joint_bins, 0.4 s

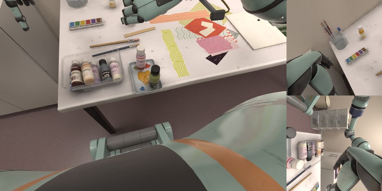R joints 71 60 -61 135 86 -44 -59, 453 -76 201, 72 33 -61, -41 91 1, 27, tips 14 17 124, 15 76 126, 6 44 74, -10 40 66. L joints 67 44 -46 113 52 -99 49, 567 216 180, 0 0 -100, -100 0 0, 96, tips 15 12 123, 21 -106 124, 4 -106 125, -13 -107 122. Torso joints 252. Camera 108 -15 436, 43 -11 -90, -24 -97 0

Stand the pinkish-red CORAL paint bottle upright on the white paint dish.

130 126 129 125 131 126 128 74 128 128 128 128 128 128 128 128 128 128 128 128 128 128 128 128 128 128 128 255 128 128 128 128 128 128 128 128 128 128 128 128 128
